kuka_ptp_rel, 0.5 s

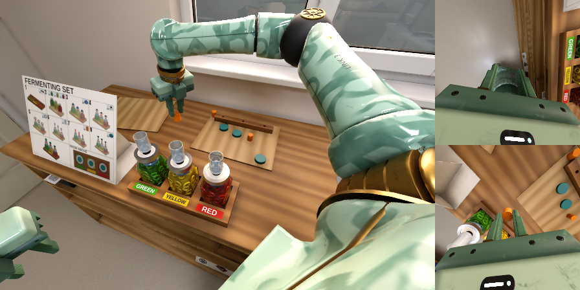R joints 116 40 -108 85 125 -92 71, 591 -251 205, 17 0 -98, 0 -100 0, 22. L joints 124 39 -115 130 114 -85 118, 403 149 168, 17 2 -98, 9 -100 0, 40. Torso joints 302. Base. Head -40 45. Camera 143 -52 520, 54 -45 -71, -64 -77 0

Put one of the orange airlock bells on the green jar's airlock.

R: PTP_REL {A1 8.89, A2 -10.44, A3 -1.03, A4 4.74, A5 8.70, A6 -2.33, A7 13.67}
R: GRIP(18.2)
L: PTP_REL {A1 0.35, A2 0.02, A3 0.11, A4 0.11, A5 0.36, A6 -0.14, A7 0.05}
SET_torso({t1 -1.7})
